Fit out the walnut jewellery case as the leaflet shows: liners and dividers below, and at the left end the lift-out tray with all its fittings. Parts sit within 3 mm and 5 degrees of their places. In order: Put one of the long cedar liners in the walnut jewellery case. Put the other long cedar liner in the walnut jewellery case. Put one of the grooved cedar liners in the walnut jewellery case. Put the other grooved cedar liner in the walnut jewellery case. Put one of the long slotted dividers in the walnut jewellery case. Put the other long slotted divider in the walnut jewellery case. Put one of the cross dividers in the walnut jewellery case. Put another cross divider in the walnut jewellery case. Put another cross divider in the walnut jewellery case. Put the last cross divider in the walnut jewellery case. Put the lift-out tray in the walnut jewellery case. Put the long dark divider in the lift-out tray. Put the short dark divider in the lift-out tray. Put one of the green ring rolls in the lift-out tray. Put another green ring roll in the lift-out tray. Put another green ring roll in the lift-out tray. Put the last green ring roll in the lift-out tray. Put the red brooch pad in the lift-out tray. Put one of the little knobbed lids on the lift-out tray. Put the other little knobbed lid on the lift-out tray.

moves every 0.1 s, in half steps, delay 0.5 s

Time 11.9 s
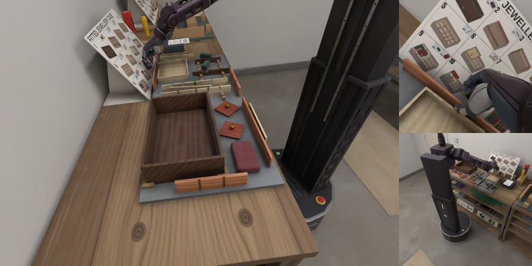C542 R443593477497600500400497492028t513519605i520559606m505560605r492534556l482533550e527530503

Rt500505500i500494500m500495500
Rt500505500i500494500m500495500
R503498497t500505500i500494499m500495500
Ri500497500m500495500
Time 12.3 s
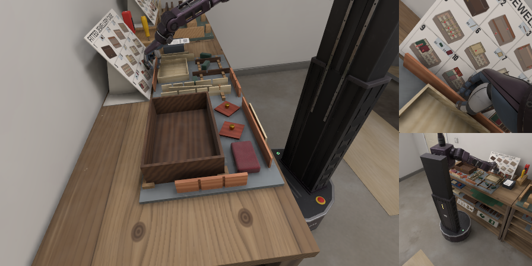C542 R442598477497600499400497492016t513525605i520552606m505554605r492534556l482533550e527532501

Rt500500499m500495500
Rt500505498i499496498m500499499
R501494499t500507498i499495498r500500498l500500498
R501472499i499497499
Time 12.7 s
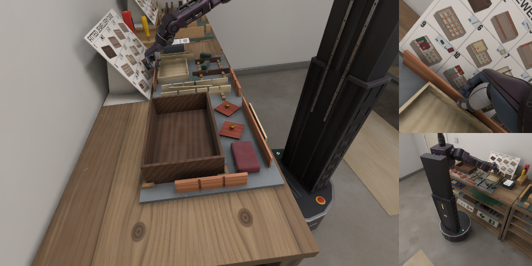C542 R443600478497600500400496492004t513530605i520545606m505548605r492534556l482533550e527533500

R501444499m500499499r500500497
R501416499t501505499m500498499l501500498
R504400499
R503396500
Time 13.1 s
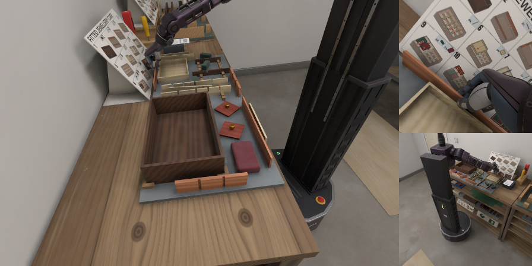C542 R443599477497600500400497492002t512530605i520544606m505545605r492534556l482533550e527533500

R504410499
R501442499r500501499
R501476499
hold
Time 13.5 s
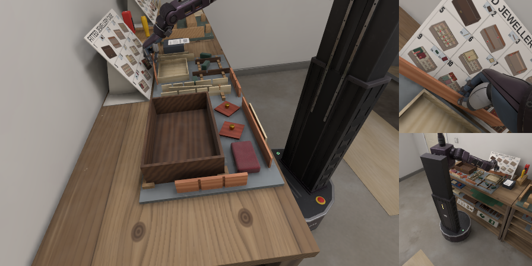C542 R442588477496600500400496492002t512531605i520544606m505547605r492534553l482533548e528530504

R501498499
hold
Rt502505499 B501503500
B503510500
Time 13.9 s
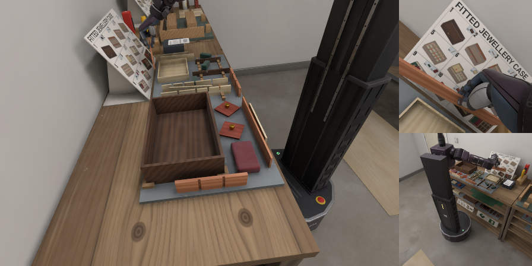C542 R443574478496600500400496492002t512531605i520544606m506547605r492534552l482533547e528523509

B506521501
B508533501
B511544501
B514552502
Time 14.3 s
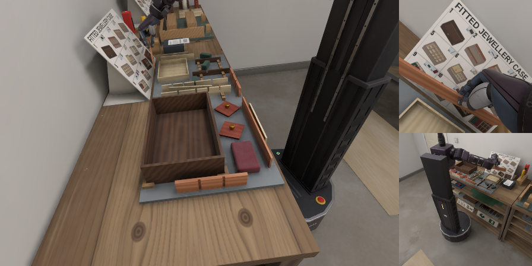C542 R443573477497600499400497492002t512531605i520544606m506547605r492534552l482533547e528523509

B516559502
B516562502
B517565502
B517564502
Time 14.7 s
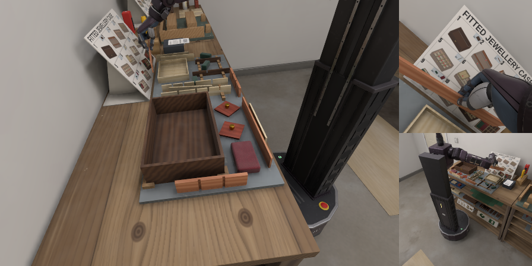C542 R443574467497600499400496492002t513531605i520544606m506547605r492534552l482533547e528523501

B516562502
B515558502
B513550502
B511542501
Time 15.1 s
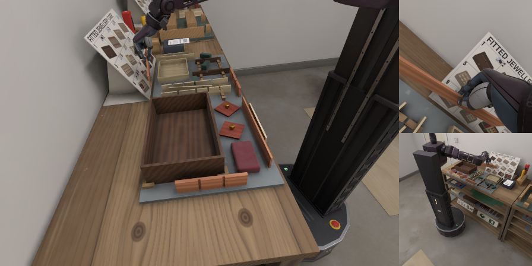C542 R446574440497600499400497491002t513531605i520544606m506547605r492534552l482533547e530523476

B508531501
B505521501
hold
hold
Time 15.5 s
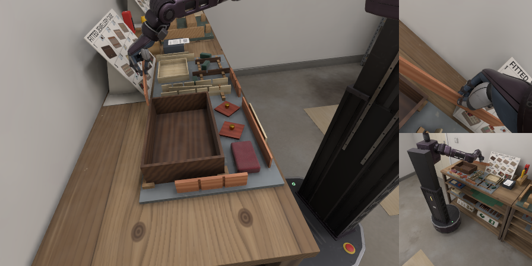C542 R448573412497600500401497490002t513531605i520544606m506547605r492534552l482533547e532523448

hold
hold
hold
hold
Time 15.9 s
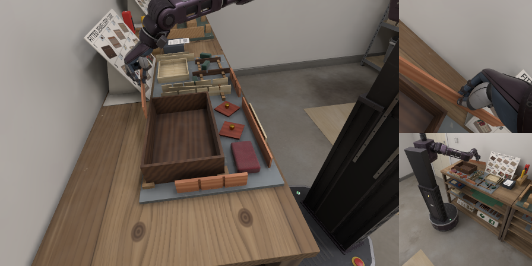C542 R449573399497600500401497490002t513531605i520544606m506547605r492534552l482533547e534523433

hold
hold
hold
R517502474500494500500
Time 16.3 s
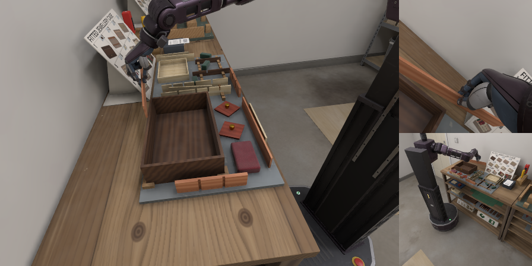C542 R449574400497600499401497490002t513531605i520544606m506547605r492534552l482533547e534523433

R533504445500490500500
R551508414501484499500
R559510399501480499500
R565512391500478497500
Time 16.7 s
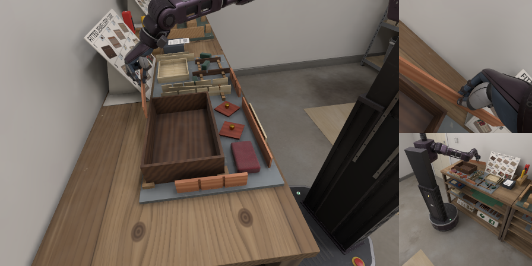C542 R449573400497600499401497490002t513531605i520544606m506547605r492534552l482533547e534523433

R563512392499480499500
R556510407499482499500
R544508427500486500500
R526504457501492499500t502506498i499496498
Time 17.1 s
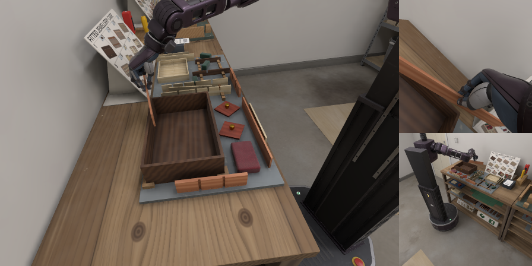C542 R456575389497600500402497483002t513531605i520544606m506547605r492534552l482533547e534524433

hold
R503498497499498499500
hold
hold
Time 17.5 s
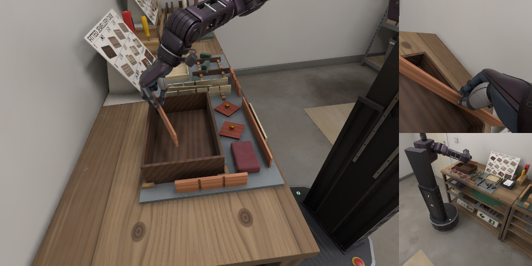C542 R468577368498600499405498469002t513531605i520544606m506547605r492534552l482533547e534530428

hold
hold
R503518497503508500500
R501538499506514500500
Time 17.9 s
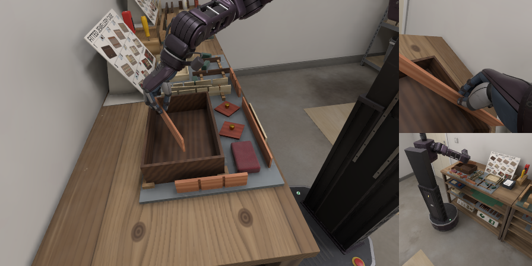C542 R469577366498600499405498467002t513531605i521544606m506547605r492534552l482533547e534530427

R501556499504512499500
R500560500e503518486
R500562503
R498560504
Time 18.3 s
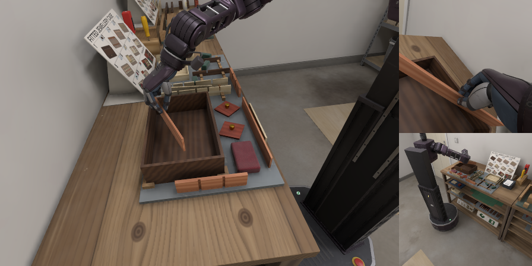C542 R469578366498600499405498468002t513531605i521544606m506547605r492534552l482533547e534530427

R500552503
R500540500
R501522499
hold
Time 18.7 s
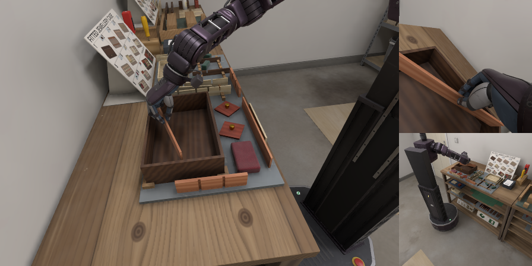C542 R469588366499600501404500474002t513531605i521544606m506547605r492534552l482533547e534534424

hold
hold
hold
hold
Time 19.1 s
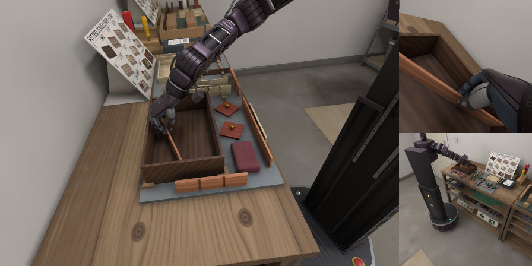C542 R468598367499600501404500474002t513531605i521544606m506547605r492534552l482533547e536538421

R501500499
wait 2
Rt501503499i499498499m500499499
Rt500499500i500499500m500499500
Rt500498500i500502500m500502500
Rt500496500i500505500m500505500
R501500499t500495500i500509500m500507500r500500501l500500501
Rt500497500i500507500m500504500r500500502
Rr500499502
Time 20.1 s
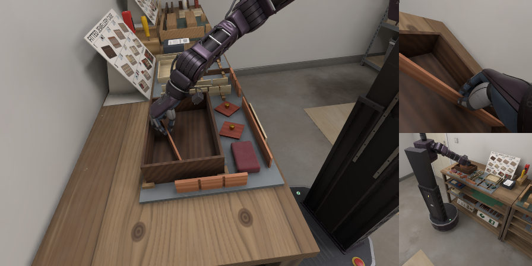C542 R468598367499600501404499474002t513531605i520544606m506546605r492534552l482533547e536538421

Rt500501500i499501500r500500502l500500501
R501488499r500500502l500500501
R503468500l500500501
R503462500l500500501
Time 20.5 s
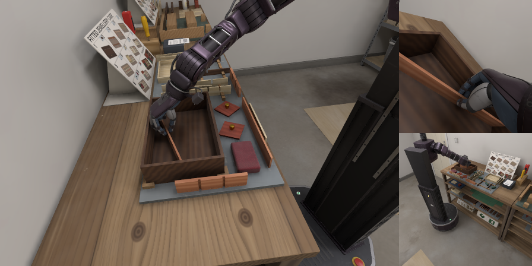C542 R468598367499600501404499474010t513527605i520549606m506551605r492534552l482533547e536538421

hold
R501492499
hold
hold
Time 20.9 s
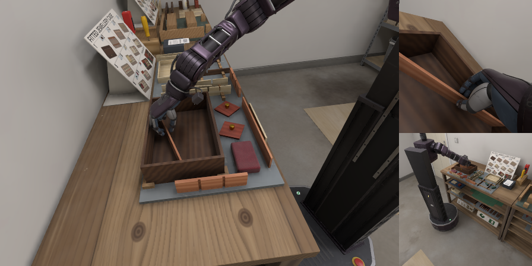C542 R468598367499600501404499474014t513526605i520553606m506552605r492534554l482533549e536538421

R504498499511472500500t500507499i500494499m500495500
R507498502521442502500
R510496505530422503500t500506500i500494500m500495500
R511498506531416501500t500504500i500496500m500495500
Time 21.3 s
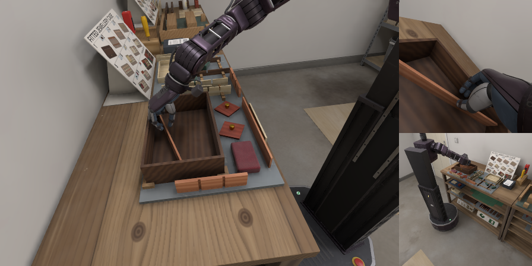C542 R468593367499600501404499474013t513527605i520553606m506552605r492534555l482533549e535537423

R511498503533414500500t500504500i500496500m500495500
R510498505533412500500t500503500i500496500m500497500
R511498506531414501500t500505498i500498499m499498499
R512498508531414501500t501510496i499495498m499496497r500500498l501500498
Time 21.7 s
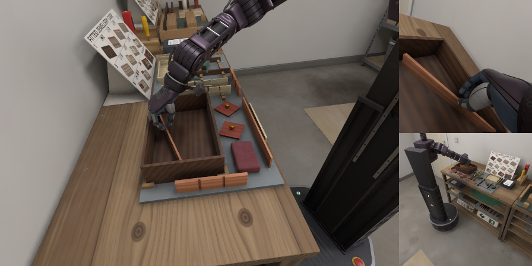C542 R469593367498600508409501458005t513531604i520549605m506549605r492534555l482533550e534534423

R514498506531414501500t501513495i499494497m499494497
R513498505531414501500t500504499i499498499m500498499r500500498
R511498506531414501500i499498500r500500498l500500498
R512498508533412500500r500500498
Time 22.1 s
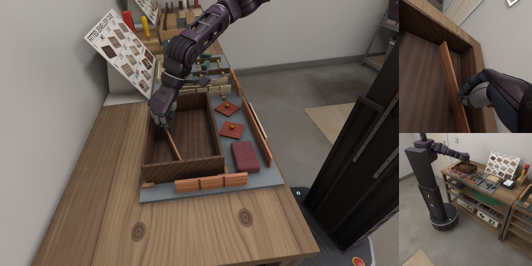C542 R470593369488596525446515417000t513535605i520544605m506544605r492534555l482533550e530528424

R512498510533412500500r500500498
R512500510531416501500r500501498l500501499e485482487
R511520509527430502500t501504499r500501499e489496483
R508542506520448501500e494510479
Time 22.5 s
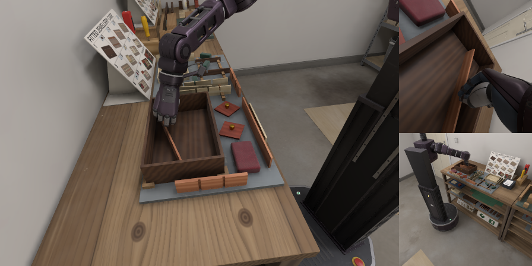C542 R471593371471590532498533406000t513538604i520543605m505543605r492534553l482533548e527524422

R507560502511470500500
R503560500
R500542500
R496520498
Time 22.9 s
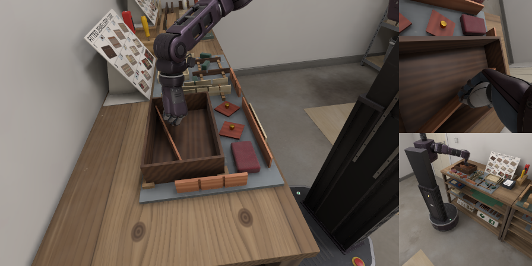C542 R473592373452583528548551429000t512537604i520543606m505543605r492534551l482533546e524522419

R483504497
R472500496
R462498494
R459498494
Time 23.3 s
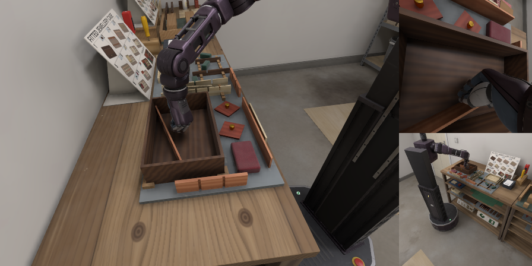C542 R473602373446581523563557447000t513537604i520543606m505543605r492535551l482534546e524525415

R459498494
R463498496
R475498496
R487498498
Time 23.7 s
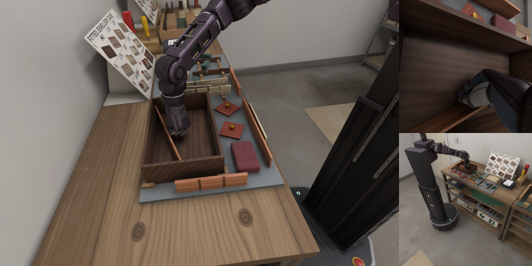C542 R470605373446581523563557447000t513537604i520543606m505543605r492535551l482534546e523527411

hold
R501498499
R501498499t501506498i499497499m500497499
Rr500500499
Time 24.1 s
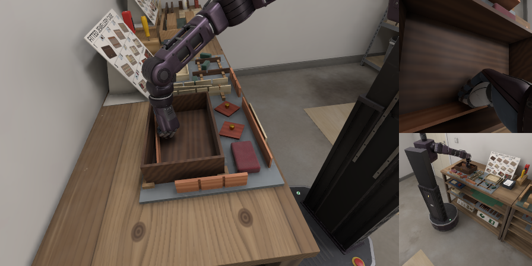C542 R462605372446581523563557447000t513537604i520543606m505543605r492535551l482534546e521528401

Rt500505498m500498499
hold
Rt501506498m500497499
R507484499t501504499i500498499m500499499
R518458499501500499500t500495500i501505500m500506500r500500502l500500501
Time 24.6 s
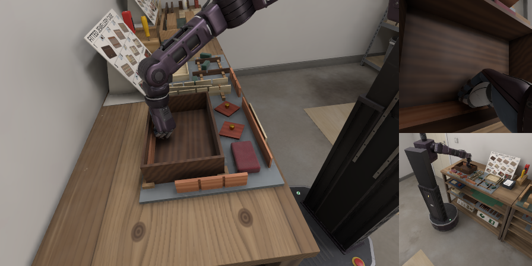C542 R460605372446581523563557447000t513537604i520544606m505543605r492535551l482534546e520528400

R527424500t500485500i501512500m500512500r500500503l500499503
R530396500500498497500t500483500i501515500m500512500r500500503l500499502
R546398490497490491500i500512500m500511501r499500503l500500502
R579424476494480481500t500493500l500500501e502454550
R609458464493470471500r500500502l500500501e503458538
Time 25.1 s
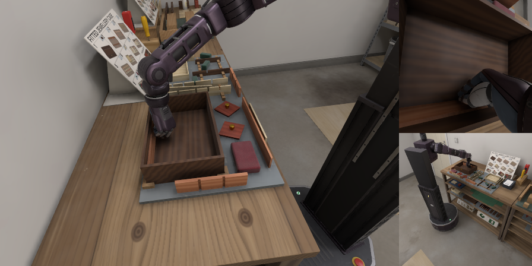C542 R461603372445581523563557447000t513537604i520544606m506544605r492535550l482534546e520528401

R626482459493466466500m500501500l500500501e501464524
R632494460494464464500r500499501e497470511
R633498458494464464500e492476497
R632498457496464463500e488476487
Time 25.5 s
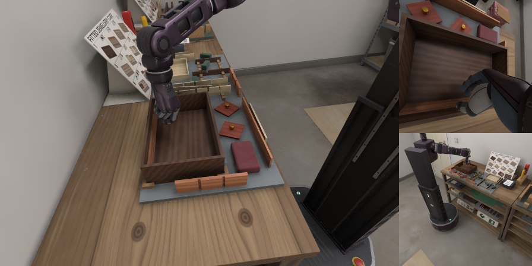C542 R468586371447583520567555449024t513521604i520558606m505557605r492535554l482533548e521520413

R630500455499464463500e485484475
R632500454500462462500e482488463
R632500454503462462500e479494448
R622508458504466466500e480502437
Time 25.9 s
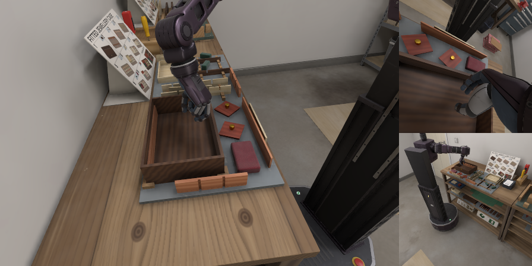C542 R492582364463593506586537465028t513519604i520560606m505559606r492534555l482533549e521512418

R608526463504470469500e485522434
R576544473504480477500
R542558486
R513550496500496497500
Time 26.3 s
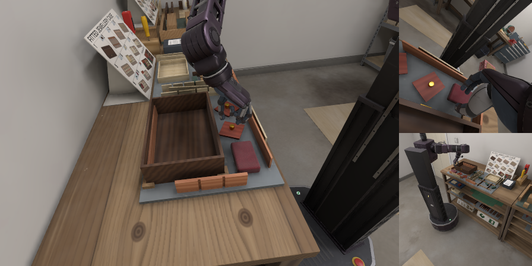C542 R517582355485599499598515487028t513519604i520560606m505559605r491534555l482534549e518509414

R503530500
hold
hold
hold
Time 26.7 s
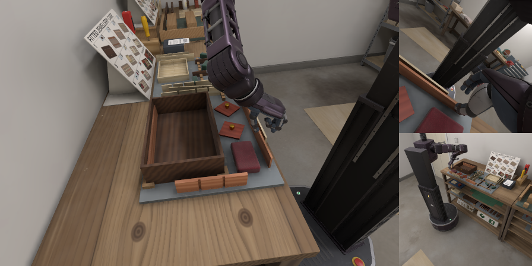C542 R536588349503600501600497504028t513519604i520560606m505559605r491534555l482534549e515512403

hold
hold
hold
R503514497500502500500t500505500i500494500m500494500l501499501
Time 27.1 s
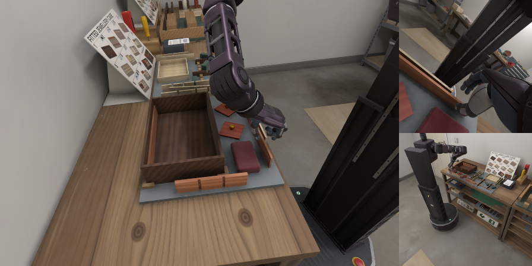C542 R537594349503600500600497505028t513519604i520560606m505559605r491534555l482534549e516517400

R502530496
R503534497i500494500m500494500
R501526499t500504500i500494500m500494500
R501514499t500503500i500494500m500494500
R501506499t500504500i500494500m500494500
Rt500504500i500493499m500494499
Rt500504500i500493499m500494499
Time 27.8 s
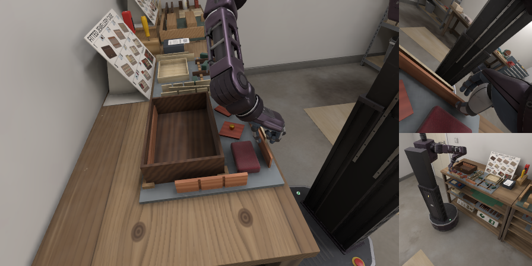C542 R537598349504600500600496505018t513524604i520554606m505554606r491534555l482533550e517519399

Rt500504500m500495500
Rt500501500i499499500m499500500
Rt500506498i499499499m499499499r500500499l500500499
R501496499t501510496i498497498m499497497r500500497l500500498
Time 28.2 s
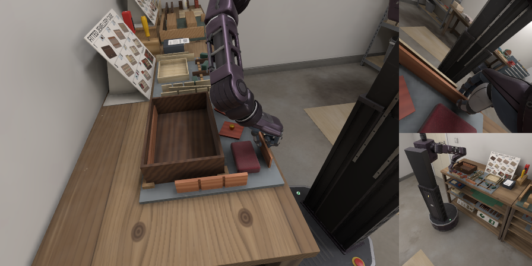C542 R537600349503600500600497505008t513527604i520548606m506548606r491534555l482533550e517521399

R501482499l501500498
R501462499i499495499m500495498l501500498e493474510
R503442500t501508498r500500498l501500498e490462512
R503430500r500500498e490456515
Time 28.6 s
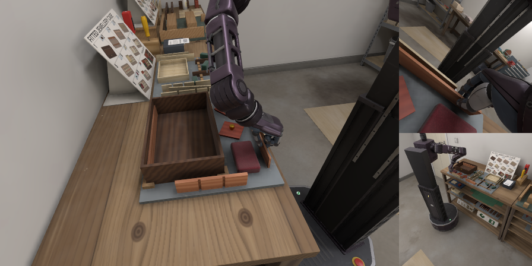C542 R537600349503600500600497505003t513528605i520544605m505544606r491534555l482533550e517521399

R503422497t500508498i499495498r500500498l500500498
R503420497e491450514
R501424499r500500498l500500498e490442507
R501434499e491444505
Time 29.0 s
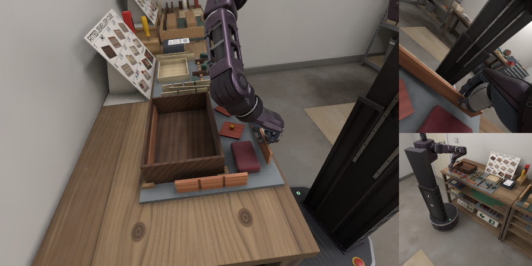C542 R536595349503600500600497505001t513530604i520544605m505544605r491533553l483533548e516519400

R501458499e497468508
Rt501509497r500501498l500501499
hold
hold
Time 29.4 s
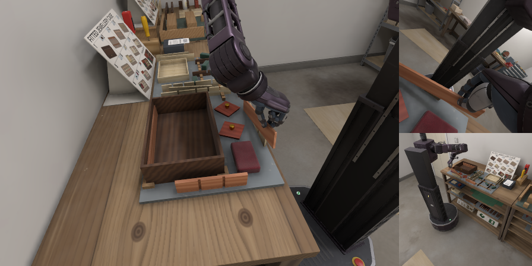C542 R537581349503600500600497505001t512530604i520543605m505544605r492533551l482533546e515510403

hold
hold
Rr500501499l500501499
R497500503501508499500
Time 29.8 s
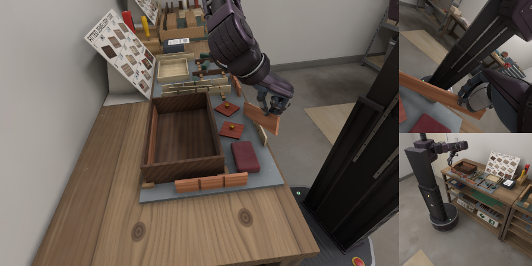C542 R537574349503600500600497505001t512530604i520543605m505544605r492534549l482533544e514503404

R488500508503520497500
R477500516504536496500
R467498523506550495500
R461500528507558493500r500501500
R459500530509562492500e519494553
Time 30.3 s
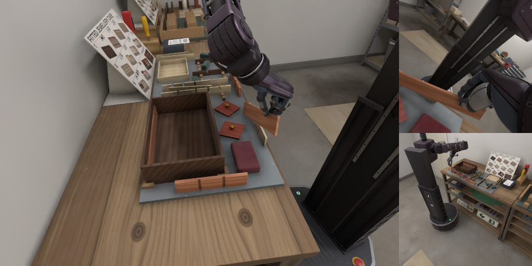C542 R537574349503600500600497505001t512530604i520543605m505544605r492534548l482534544e514503404

R459500530510564493500t501507498i499499499m500494496
R456500530510564493500
R456500530509566492500
R455500531507566490500
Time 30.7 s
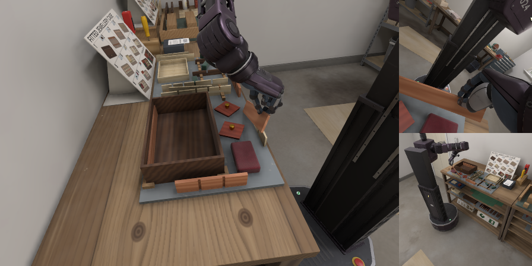C542 R532574352506600502598494483000t512531604i520542605m505544606r492535547l482535543e515503410

R458500531506564492500
R456500532505564490500t498506498i500498500m499497499e528496545
R456500532500564489500e530492544
R455500531500564489500
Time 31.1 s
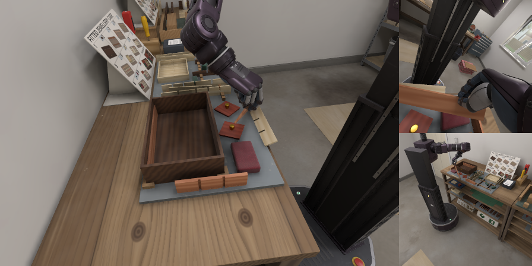C542 R523574359514599504579492440000t513532604i519541604m506544605r492536547l482535543e521502423

R456500532499564490500
R456500532500564489500
R458500534499566490500
R459500532499564490500
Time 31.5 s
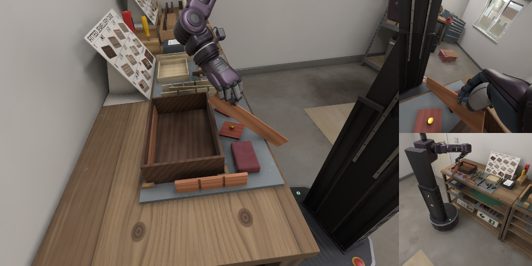C542 R516574364520598501550490414000t514532604i519542604m506543604r492536547l482535543e525503430

R459500532496564490500
R459500532493564490500t498506498m500495498
R459500532492564491500
R459500532492566494500
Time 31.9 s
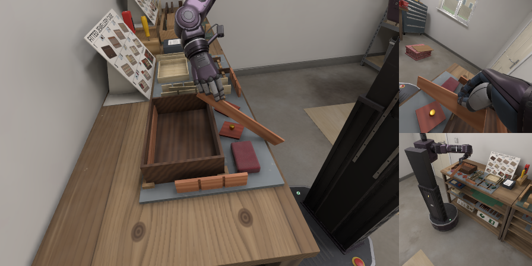C542 R507574370527596490508488401000t514532604i519541605m505543605r492536547l482535543e531502437

R459500532492566494500
R461500534492564494500e532506522
R462500533490564495500e529510519
R463500531490560495500i500498499m499493496e526508517
